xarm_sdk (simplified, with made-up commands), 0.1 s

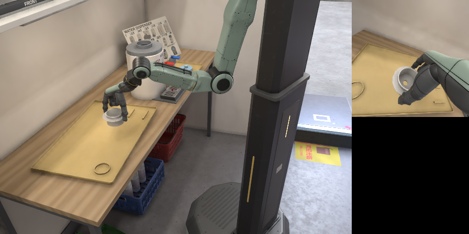R 407 435 965, -4 21 -98, 98 18 0, 67, tips 19 -3 149, 20 114 151, 8 53 77, -13 50 68. Base. Camera -609 1018 1683, 61 -57 -55, -70 -71 -4
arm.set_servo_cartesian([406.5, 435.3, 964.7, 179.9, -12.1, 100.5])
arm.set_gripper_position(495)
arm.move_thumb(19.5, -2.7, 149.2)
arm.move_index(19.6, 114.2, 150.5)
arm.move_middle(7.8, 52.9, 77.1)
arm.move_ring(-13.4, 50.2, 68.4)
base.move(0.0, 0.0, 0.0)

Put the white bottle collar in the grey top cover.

arm.set_servo_cartesian([434.0, 396.5, 1003.6, 180.0, -11.9, 100.4])
arm.set_gripper_position(383)
arm.move_thumb(20.2, 15.5, 151.0)
arm.move_index(20.4, 96.0, 152.4)
arm.move_middle(7.8, 53.6, 76.5)
arm.move_ring(-13.4, 52.2, 67.4)
